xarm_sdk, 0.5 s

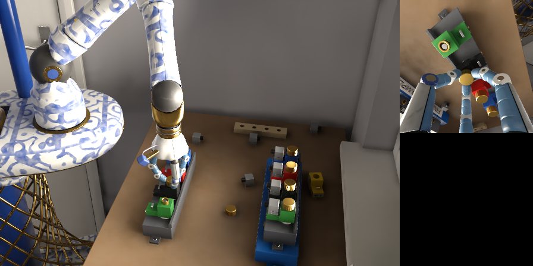R 352 -239 920, 1 1 -100, -18 98 1, 23, tips 0 -19 146, 18 9 146, -17 10 146. Base. Camera 301 -1218 1758, 10 81 -58, 99 -13 0
arm.set_servo_cartesian([352.1, -238.9, 920.4, 179.6, 0.5, -169.8])
arm.set_gripper_position(139)
arm.move_thumb(0.0, -19.4, 146.1)
arm.move_index(17.7, 9.2, 145.9)
arm.move_middle(-16.8, 9.6, 145.7)
base.move(0.0, 0.0, 0.0)

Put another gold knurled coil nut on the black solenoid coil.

arm.set_servo_cartesian([352.0, -237.7, 919.0, 179.4, 0.7, -162.6])
arm.set_gripper_position(168)
arm.move_thumb(0.0, -22.7, 146.1)
arm.move_index(20.2, 10.6, 146.1)
arm.move_middle(-18.7, 10.4, 146.1)
base.move(-0.1, 0.0, 0.0)
